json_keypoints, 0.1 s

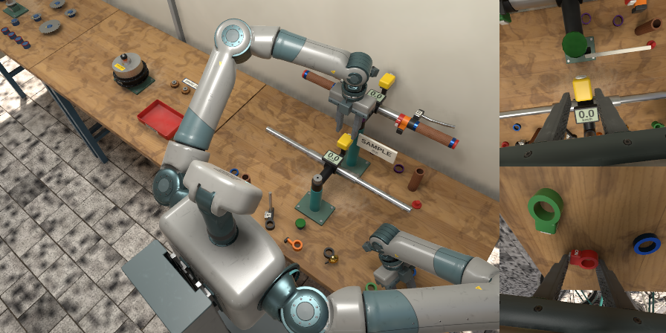R 395 -372 18, -6 -52 -85, 99 -12 0, 50. L 606 65 289, 1 0 -100, 13 -99 0, 44. Base. Camera -110 -372 1279, 34 47 -82, 73 -68 -9
{"right": {"points": [402.3, -308.7, 119.7, 359.8, -367.3, 17.8, 429.5, -375.9, 17.8]}, "left": {"points": [604.9, 65.3, 408.7, 609.8, 33.5, 288.8, 601.5, 96.8, 288.6]}, "base": [0.0, 0.0, 0.000]}

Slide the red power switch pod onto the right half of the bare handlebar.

{"right": {"points": [401.6, -308.0, 130.6, 364.1, -367.2, 28.7, 424.0, -374.6, 28.7]}, "left": {"points": [605.0, 65.1, 408.7, 609.9, 33.3, 288.7, 601.6, 96.6, 288.6]}}
